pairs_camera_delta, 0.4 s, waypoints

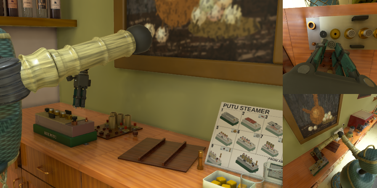R -325 49 1620, -10 100 1, -49 -6 87, 25. Base. Camera 536, 1 -98 -19

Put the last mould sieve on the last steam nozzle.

position x=-35 y=-12 z=-18 rotation rx=+1.4 ry=-13.4 rz=+5.5 grip=-6 | base forward=+0 left=+0 turn_left=+0.0
